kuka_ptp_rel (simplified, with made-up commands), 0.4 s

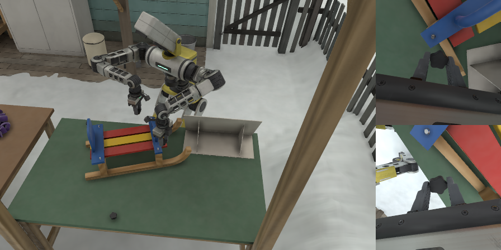R joints 93 18 -88 111 -86 91 -14, 344 -8 180, 0 0 -100, 96 29 0, 33. L joints -44 137 33 99 121 -66 128, 454 284 199, 0 0 -100, -100 -8 0, 32. Torso joints 331. Base. Camera 1222 980 1318, -59 -42 -69, -60 80 2

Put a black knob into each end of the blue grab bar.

R: PTP_REL {A1 2.07, A2 -11.73, A3 2.29, A4 -6.87, A5 2.24, A6 1.95, A7 -11.16}
R: GRIP(22.6)
L: PTP_REL {A1 -3.64, A2 3.08, A3 5.26, A4 -3.87, A5 0.21, A6 -2.71, A7 -1.03}
L: GRIP(22.0)
SET_torso({t1 1.1})
